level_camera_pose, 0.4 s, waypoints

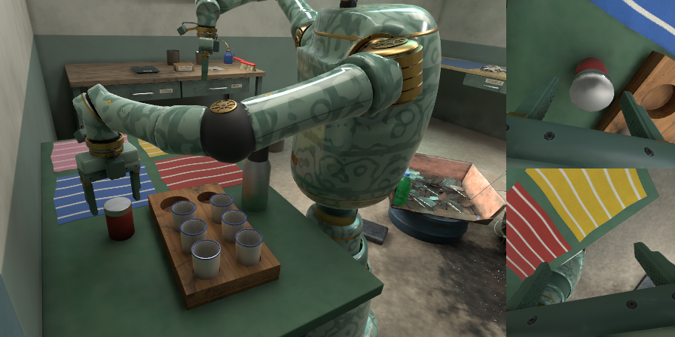R -157 236 1183, -5 100 -1, -11 0 99, 110. L -277 407 606, 1 100 1, 75 -1 66, 82. Base. Camera 1297, 3 45 89, 100 -6 0
R461559546495600499489500599110 L431602401501600501575499566082 B500500500

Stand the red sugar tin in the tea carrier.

L431611402500600501574500567082
